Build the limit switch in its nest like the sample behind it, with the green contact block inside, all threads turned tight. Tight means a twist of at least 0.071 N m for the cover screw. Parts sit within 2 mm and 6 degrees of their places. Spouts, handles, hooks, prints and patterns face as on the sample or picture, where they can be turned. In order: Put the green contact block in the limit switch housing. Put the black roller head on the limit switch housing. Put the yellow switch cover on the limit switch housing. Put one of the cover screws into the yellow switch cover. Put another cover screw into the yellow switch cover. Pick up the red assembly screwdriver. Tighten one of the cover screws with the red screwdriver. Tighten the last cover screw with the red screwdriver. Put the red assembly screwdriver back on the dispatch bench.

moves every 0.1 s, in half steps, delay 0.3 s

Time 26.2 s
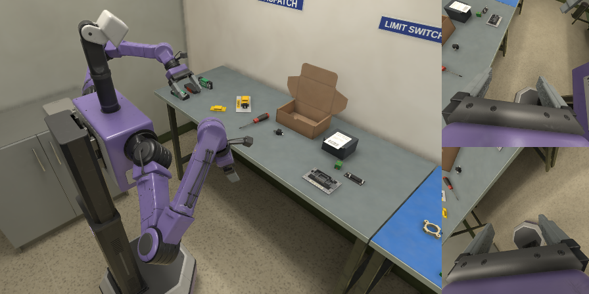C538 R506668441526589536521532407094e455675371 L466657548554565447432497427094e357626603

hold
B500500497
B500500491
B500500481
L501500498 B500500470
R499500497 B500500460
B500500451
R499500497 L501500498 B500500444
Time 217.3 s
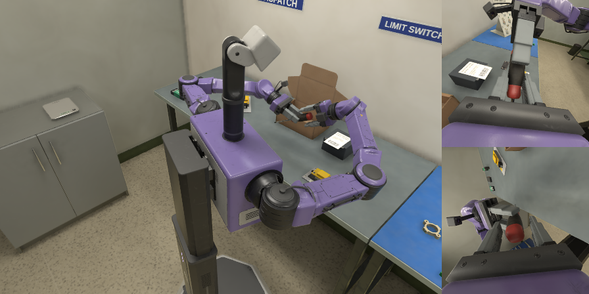C538 R586674523436553556539585464058e604658411 L583678526570534437433500426031e461658567

R541466464 L441548536501466515500
R536468465 L434560551500460516500e407520441
R531474472 L434562567502456517500e412510436
R523482480 L438564578502456519500e419496439
R515488489 L444562588502456519500
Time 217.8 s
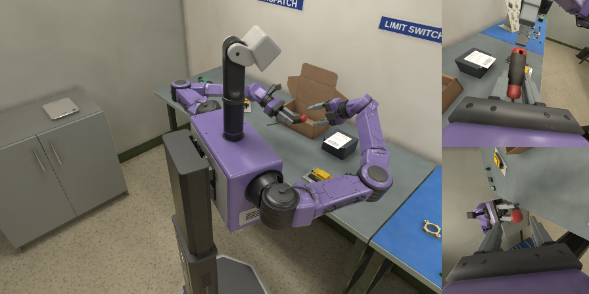C538 R593668517436553556539585464058e606655407 L574685531577539449446496416031e449662560

R508494493 L449562593502456519500
L454560598502454519500
L457558603502454519500
L460558606502454519500
L461556610502454519500e490466492
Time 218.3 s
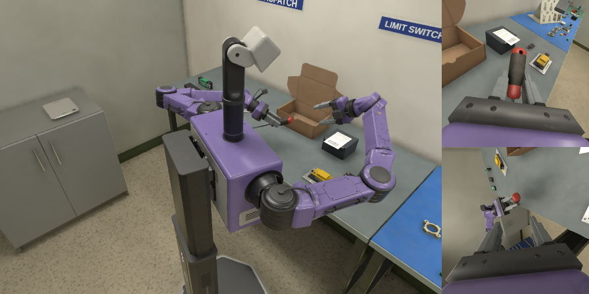C538 R596665514436553556539585464058e606654405 L563698548583549474475492404031e435661550

L465556613502452519500
L466554616502452519500
L470552616504452519500
L474548617504454519500
L479544616502454519500
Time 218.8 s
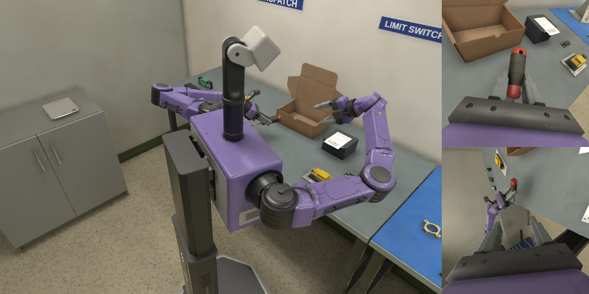C538 R596665514436553556539585464058e606653405 L556709570580560501507492401031e433656548

L483542617502454519500
L487540614502454517500
L491538607502458517500
L492538590503464515500
L496540567502474511500
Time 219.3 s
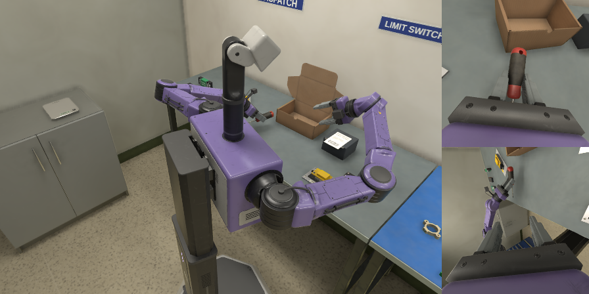C538 R596665514436553556539585464058e606653405 L551718593568569524538496407031e439655553

L497538540503482507500
L498532520
L500524508
L500522502
L500520500
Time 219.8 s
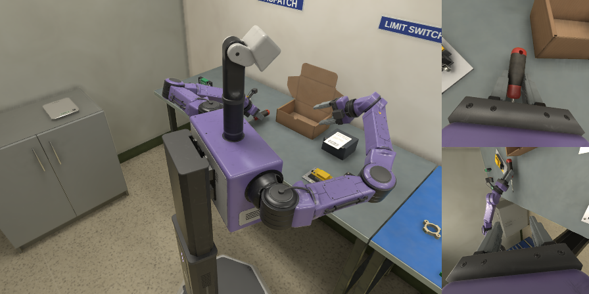C538 R596665514436553556539585464058e606653405 L550726606558573537554500416031e445656558

L500518498
L500512500
hold
hold
hold
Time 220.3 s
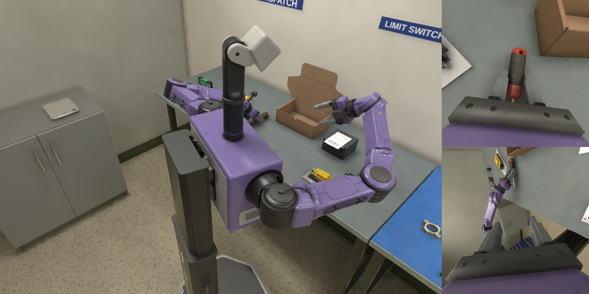C538 R596665514436553556539585464058e606653405 L550730606557573537554500416031e446657559

L500500498500500500510
L500500498500500500508
hold
hold
L500494500
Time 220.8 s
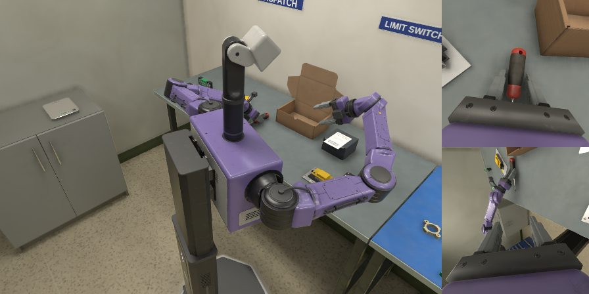C538 R596665514436553556539585464058e606653405 L550730606557573537554500416041e447657559

L500482500
L500472500
L500470500
L498466498
L497458497
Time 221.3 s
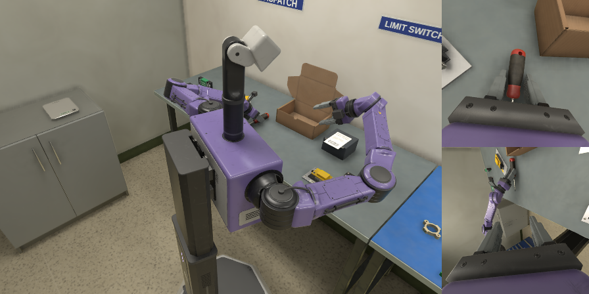C538 R596665514436553556539585464058e606653405 L550728606557573537554500416039e446657559

L491444494
L480428487e466486476
L470422479498500500531
L459422473
L461436473
